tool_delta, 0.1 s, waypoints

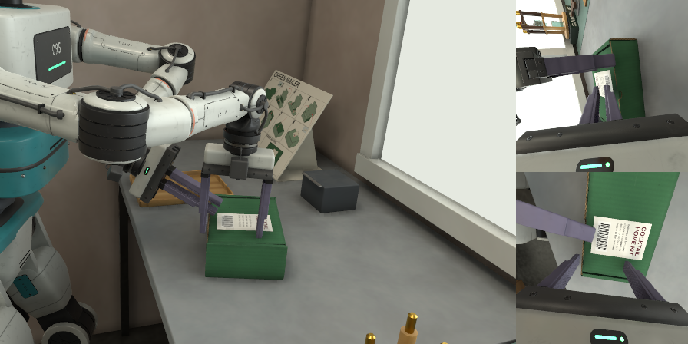R -16 448 869, -4 100 0, 100 4 5, 100. L -57 428 930, 90 42 -14, -43 90 -1, 12. Base. Camera 536, 3 35 94, 100 -8 0

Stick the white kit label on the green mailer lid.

R499500506501500500499 L495488512496508507488 B500500500
